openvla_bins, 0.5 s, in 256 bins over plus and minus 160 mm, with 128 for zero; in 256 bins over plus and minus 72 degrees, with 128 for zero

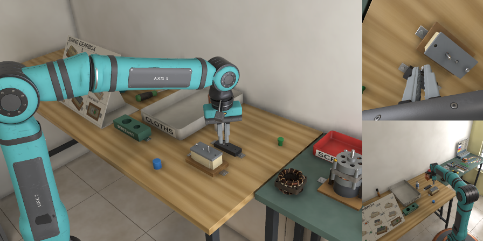R 134 57 1170, 9 85 52, -99 11 1, 8. Camera 762, -9 -85 -52

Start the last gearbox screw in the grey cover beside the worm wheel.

113 133 113 120 45 77 0
